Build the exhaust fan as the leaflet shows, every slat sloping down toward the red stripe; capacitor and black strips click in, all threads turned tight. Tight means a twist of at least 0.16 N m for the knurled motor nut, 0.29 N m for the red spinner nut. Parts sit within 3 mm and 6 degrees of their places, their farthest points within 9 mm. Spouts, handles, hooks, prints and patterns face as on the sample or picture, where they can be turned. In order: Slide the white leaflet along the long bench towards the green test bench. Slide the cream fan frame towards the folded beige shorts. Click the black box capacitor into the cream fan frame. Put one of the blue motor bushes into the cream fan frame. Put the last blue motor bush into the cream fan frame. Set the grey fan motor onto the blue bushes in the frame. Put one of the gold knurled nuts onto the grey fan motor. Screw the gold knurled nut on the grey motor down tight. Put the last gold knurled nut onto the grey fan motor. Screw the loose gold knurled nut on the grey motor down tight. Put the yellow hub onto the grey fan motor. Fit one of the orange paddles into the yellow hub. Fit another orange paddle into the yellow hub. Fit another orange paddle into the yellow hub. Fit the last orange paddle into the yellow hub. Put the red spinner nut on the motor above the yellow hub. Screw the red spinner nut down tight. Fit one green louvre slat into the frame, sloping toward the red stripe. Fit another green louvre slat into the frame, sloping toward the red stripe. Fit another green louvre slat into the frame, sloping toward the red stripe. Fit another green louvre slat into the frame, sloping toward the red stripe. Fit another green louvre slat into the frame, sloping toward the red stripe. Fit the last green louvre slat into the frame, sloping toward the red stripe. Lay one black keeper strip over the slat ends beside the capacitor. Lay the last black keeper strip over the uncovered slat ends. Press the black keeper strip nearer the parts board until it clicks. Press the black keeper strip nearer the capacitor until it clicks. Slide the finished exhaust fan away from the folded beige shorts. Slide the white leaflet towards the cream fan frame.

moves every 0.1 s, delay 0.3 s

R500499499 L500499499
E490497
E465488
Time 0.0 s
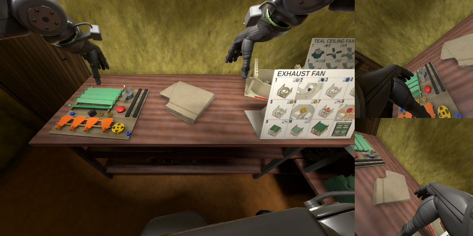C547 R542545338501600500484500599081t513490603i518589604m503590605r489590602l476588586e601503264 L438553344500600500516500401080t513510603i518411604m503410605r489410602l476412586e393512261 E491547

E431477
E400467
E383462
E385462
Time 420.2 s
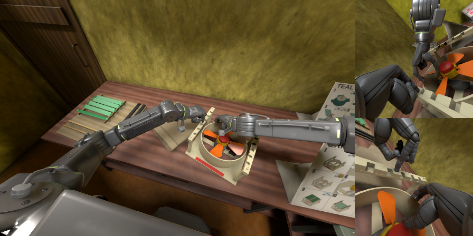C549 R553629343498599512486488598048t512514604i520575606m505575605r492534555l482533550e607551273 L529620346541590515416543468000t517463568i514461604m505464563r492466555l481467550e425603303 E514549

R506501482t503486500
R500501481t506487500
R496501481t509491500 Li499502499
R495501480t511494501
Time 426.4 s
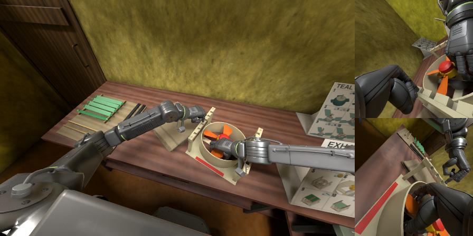C549 R547638314510599514425498567058t512504605i520575606m505575605r492534555l482533550e616556262 L529620347541590516416544468000t517463568i514458605m505464563r492466555l481467550e425603303 E514549

R496499505
R493496510
R493485510
R496474507
R501466508499499501500e502474496
R507466512498497502500e502473494 Li499504498
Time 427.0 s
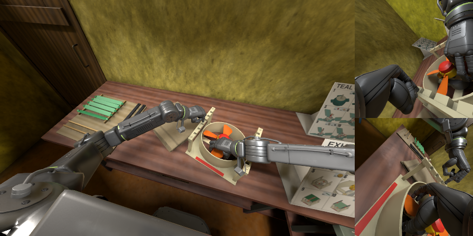C549 R546638315510599514425498567058t512504605i520575606m505575605r492534555l482533550e615556263 L529620347541590516416544468000t517463568i514458605m505464563r492466555l481467550e425603303 E514549

R516476522495495504500e500475497
R522487531494493505500e495481504
R524498535493493507500e495496507
R521506532494493507500e499516504 Li499504498
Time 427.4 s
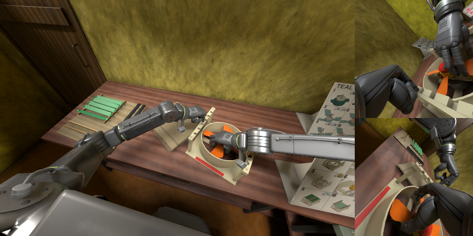C549 R546628318509599513425498566058t512504605i520575606m505575605r492534555l482533550e615549263 L529620347541590516416544468000t517463568i514458605m505464563r492466555l481467550e425603303 E514549

R514511522495494507500e502527501 Li499503498
R508515511496495506500e502528500
R503512504
R500508501499498502500 L499510500
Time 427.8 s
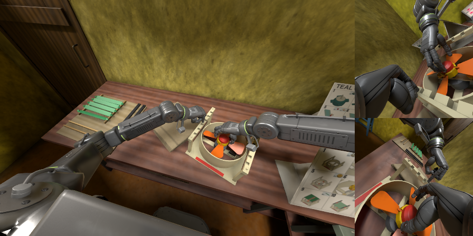C549 R553626327503600506420499560058t512504605i520575606m505575605r492534555l482533550e614547264 L529620347541590516416544468000t517463568i514458605m505464563r492466555l481467550e425603303 E514549

hold
Li499503499
hold
hold
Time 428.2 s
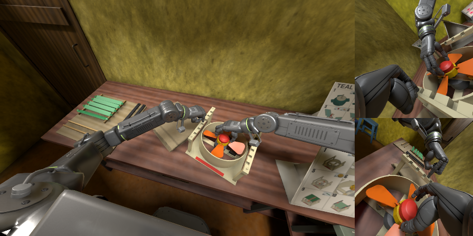C549 R555630330497600502417496556058t512504605i520575606m505575605r492534555l482533550e614553264 L529620347541590516416544468000t517463568i514458605m505464563r492466555l481467550e425603303 E514549

R500501499
R500502499499500499500t500501500i500499500m500497500
Rt500503500i500496500m500495500
Li500505498
Rt500503500i500496500m500495500
Rt500503500i500496500m500495500
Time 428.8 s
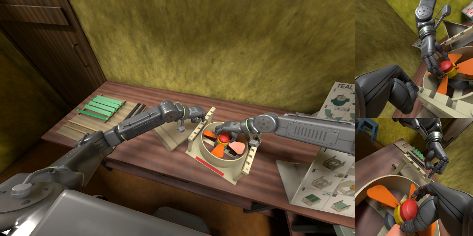C549 R555630329497600502417496556058t512504605i520575606m505575605r492534555l482533550e614554264 L529620346541590516416544468000t517463568i514457605m505464563r492466555l481467550e425603303 E514549

Ri500496500m500495500
Rt500503500i500496500m500495500
Rt500503500i500495500m501500500
Rt500499500i500495500
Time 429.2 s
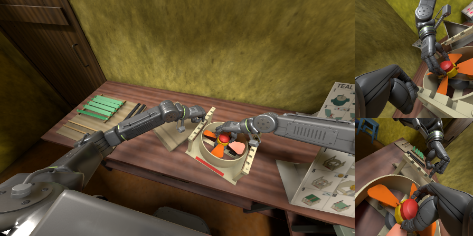C549 R555630329498600501417497556050t512507605i520570606m505569605r492534555l482533550e614553264 L529620347541590516416544468000t517463568i514457605m505464563r492466555l481467550e425603303 E514549

R500500500500507500500t500501500i500499500m500498500
R500500500500518500500t501520497i499491498m500489497r500500499l500500499e499490501
R500500499500527500500t503538489i498481495m499481494r500500498l501500498e501492498
R499500499500532500500t505547480i497474492m499475490
R499500499500535500500r500500498l501500498 Li500504498
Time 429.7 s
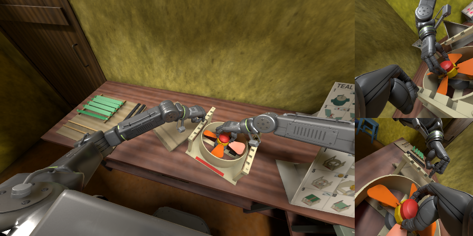C549 R555630329498600501418497557045t512508605i521566606m505567606r492534555l482533550e614553264 L529620346541590516416544468000t517463568i514457605m505464563r492466555l481467550e425603303 E514549

R499500500500536500500t506546479i497472491m499472489r500500498l501500498
R499500501501537500500r500500498
R500499501501538500500i496473491r500500498l500500498
R500499501501538500500
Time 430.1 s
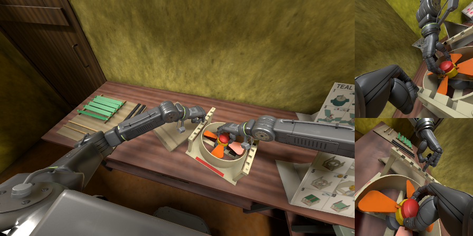C549 R555631329499600501440498580040t511513604i521564605m505566605r492534553l483533548e615553263 L529620346541590515416544468000t517463568i514457605m505464563r492466555l481467550e425603302 E514549

R500499501501537500500r500500498l500500498 Li499503498
R500500501500537500500e489514514
R500500500500537500500t506547478r500501498l500501498e486507519
R499500500500537500500
